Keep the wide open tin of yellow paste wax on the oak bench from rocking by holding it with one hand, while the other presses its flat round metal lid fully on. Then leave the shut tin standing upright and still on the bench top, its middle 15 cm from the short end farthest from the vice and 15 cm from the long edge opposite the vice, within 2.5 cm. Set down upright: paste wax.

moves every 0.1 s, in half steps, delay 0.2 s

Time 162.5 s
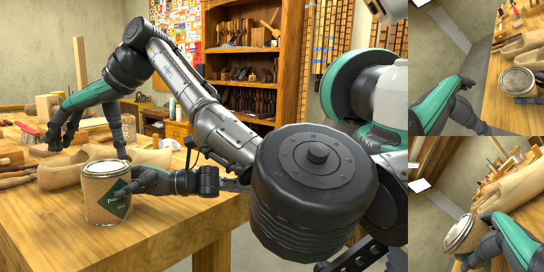C514 R446570412412511455454499589096t515489623i521606624m504604625r488604621l472596607e574587445 L450538381489599503597511479096t515512623i521394624m504394626r488393622l472395602e523528309

R487500482500508500500
R493500490500506500500t501517504i500493502m501492501r499498500l500501500
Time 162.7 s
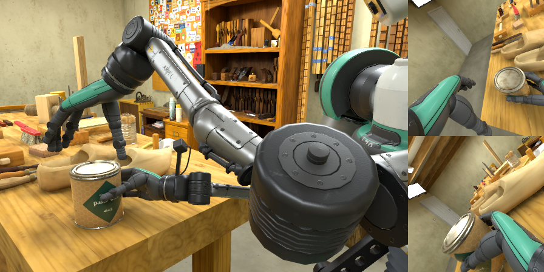C514 R442570409408510463462500593096t515489623i521606624m504604625r488604621l472596607e568586441 L450538381489599503597511479096t515512623i521394624m504394626r488393622l472395602e523528309

hold
hold
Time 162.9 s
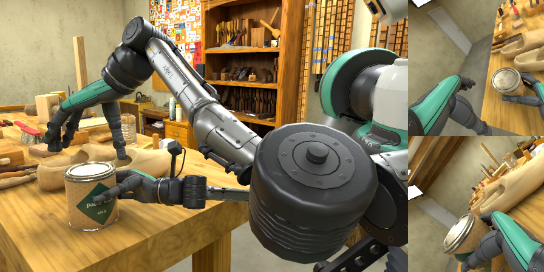C514 R440570407407510466466500594096t515489623i521606624m504604625r488605621l472596607e566585438 L450538381489599503597511479096t515512623i521394624m504394626r488393622l472395602e523528309

hold
Rt500508502i500497501m500496500r500499500
